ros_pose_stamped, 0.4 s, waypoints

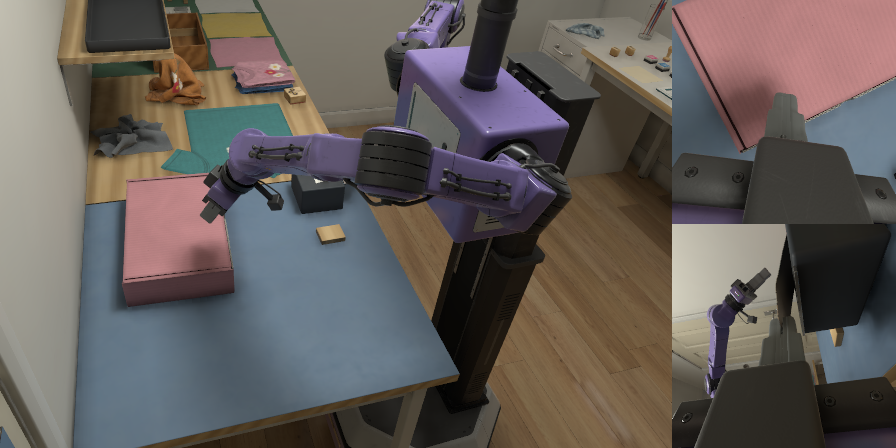R 163 -283 92, 93 37 0, 0 0 -100, 0. L 553 -78 158, 41 -33 -85, -62 -79 0, 0. Base. Camera 631 826 896, -28 -71 -64, -95 31 7
right_pose: {position: {x: 0.1625, y: -0.2828, z: 0.0920}, orientation: {x: -0.584, y: 0.398, z: -0.397, w: 0.586}}
right_gripper: {position: 0.0002}
left_pose: {position: {x: 0.5526, y: -0.0776, z: 0.1585}, orientation: {x: 0.910, y: -0.315, z: 0.256, w: 0.091}}
left_gripper: {position: 0.0000}
base: {forward: 0.0000, left: 0.0000, turn_left: 0.000}

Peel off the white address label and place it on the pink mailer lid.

right_pose: {position: {x: 0.1628, y: -0.2868, z: 0.1028}, orientation: {x: -0.587, y: 0.393, z: -0.392, w: 0.589}}
right_gripper: {position: 0.0000}
left_pose: {position: {x: 0.5527, y: -0.0777, z: 0.1585}, orientation: {x: 0.910, y: -0.314, z: 0.255, w: 0.090}}
